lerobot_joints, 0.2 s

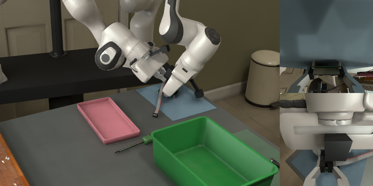R joints 71 51 -23 97 -5 -20 -155, 537 281 59, 58 60 -55, 72 -69 0, 5. L joints -31 26 33 120 9 58 -138, 568 293 18, -34 -36 -87, 72 -69 0, 44. Camera 1922 -332 799, -83 31 -47, 33 94 3
{"right_j1.pos": 71.0, "right_j2.pos": 51.0, "right_j3.pos": -22.9, "right_j4.pos": 96.6, "right_j5.pos": -5.0, "right_j6.pos": -20.5, "right_j7.pos": -155.1, "right_grip.pos": 7, "left_j1.pos": -31.1, "left_j2.pos": 26.3, "left_j3.pos": 33.3, "left_j4.pos": 119.9, "left_j5.pos": 8.8, "left_j6.pos": 58.4, "left_j7.pos": -137.7, "left_grip.pos": 55}

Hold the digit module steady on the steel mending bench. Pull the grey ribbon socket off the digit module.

{"right_j1.pos": 70.8, "right_j2.pos": 51.2, "right_j3.pos": -22.8, "right_j4.pos": 96.5, "right_j5.pos": -5.2, "right_j6.pos": -20.2, "right_j7.pos": -155.0, "right_grip.pos": 0, "left_j1.pos": -31.0, "left_j2.pos": 27.2, "left_j3.pos": 33.1, "left_j4.pos": 120.0, "left_j5.pos": 8.6, "left_j6.pos": 57.7, "left_j7.pos": -137.8, "left_grip.pos": 43}
